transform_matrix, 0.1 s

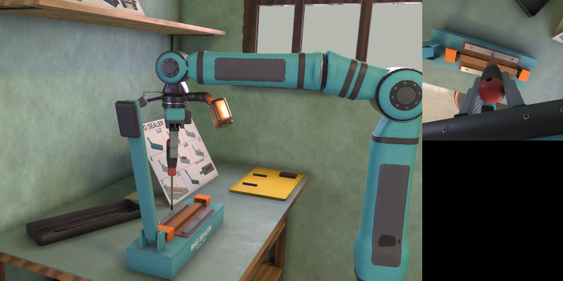R 536 255 1051, 0 0 -100, 73 -68 0, 31. Camera -184 1004 1305, 61 -77 -21, -78 -63 3
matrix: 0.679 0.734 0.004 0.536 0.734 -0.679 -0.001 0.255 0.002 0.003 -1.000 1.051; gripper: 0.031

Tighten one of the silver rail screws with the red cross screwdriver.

matrix: 0.213 0.977 0.003 0.537 0.977 -0.213 0.001 0.255 0.001 0.003 -1.000 1.053; gripper: 0.022
